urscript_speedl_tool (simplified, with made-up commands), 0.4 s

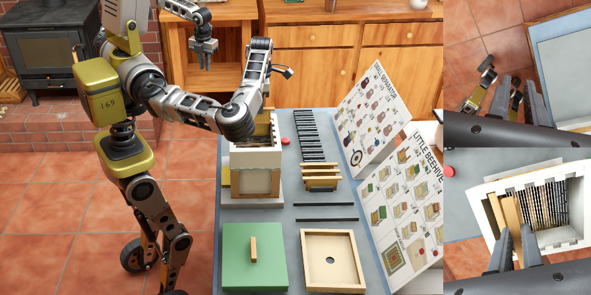R 95 755 1171, 0 100 0, -1 0 -100, 13. L -98 823 1602, 0 100 0, 87 0 -50, 18. Base. Camera 1877, -2 61 79, 100 4 0

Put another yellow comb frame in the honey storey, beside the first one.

right: speedl(in_tool([0.000, -0.002, 0.108, 0.00, 0.00, 0.00]), a=5)
right: rq_move(255)
left: speedl(in_tool([0.000, 0.000, 0.000, 0.00, 0.00, 0.00]), a=5)
left: rq_move(213)
set_base([0.000, 0.000, 0.000])
